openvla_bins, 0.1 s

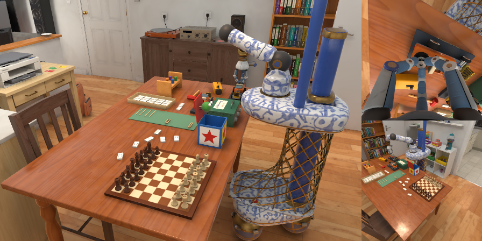R 425 -278 1969, 1 89 46, -45 42 -79, 16, tips 0 -17 146, 13 7 146, -14 9 147. Base. Camera 760, 0 -89 -46

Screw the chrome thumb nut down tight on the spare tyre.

128 127 127 128 115 121 31 128 128 128 128 129 128 128 129 128 128 128 128
